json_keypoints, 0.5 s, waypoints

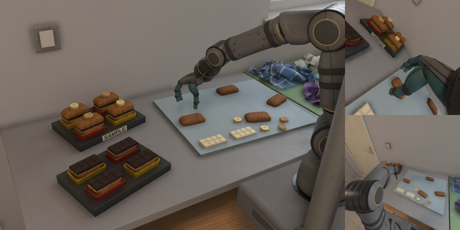R 478 170 141, 1 0 -100, 96 28 1, 58, tips 13 4 104, 18 74 106, 4 75 105. Base. Camera -397 692 693, 76 -41 -51, -47 -88 1
{"arm": {"points": [477.0, 169.7, 261.4, 440.8, 158.6, 141.1, 515.2, 180.7, 141.7], "thumb": [12.6, 4.3, 104.4], "index": [18.0, 74.5, 105.5], "middle": [3.6, 74.7, 105.5]}, "base": [0.0, 0.0, 0.000]}

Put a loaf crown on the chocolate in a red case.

{"arm": {"points": [529.7, -42.8, 260.9, 493.3, -54.4, 140.6, 568.0, -31.6, 141.2], "thumb": [12.7, 4.1, 104.4], "index": [18.0, 74.7, 105.5], "middle": [3.7, 75.0, 105.5]}, "base": [0.0, 0.1, 0.000]}
